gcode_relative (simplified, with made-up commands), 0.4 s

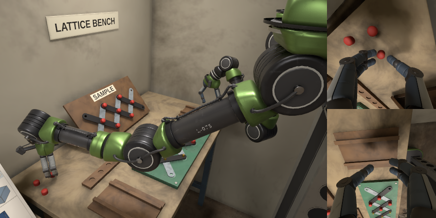R 374 -375 96, -1 0 -100, -100 -1 1, 35, tips 0 -26 145, 12 25 146, -12 26 147. L 738 348 14, -7 4 -100, 80 -60 -8, 23, tips 0 21 145, 12 -19 146, -12 -20 146. Base. Camera 119 702 613, 39 -79 -47, -88 -46 5

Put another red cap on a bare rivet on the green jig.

T1 G91 G1 X0.0 Y0.0 Z0.0 A0.0 B0.0 C0.0 S34.7
T2 G91 G1 X0.2 Y0.0 Z-4.8 A0.0 B0.0 C0.0 S11.8
T2 M100 (thumb) 0.0 -6.3 0.4
T2 M100 (index) 0.0 6.3 0.0
T2 M100 (middle) 0.0 6.7 0.0
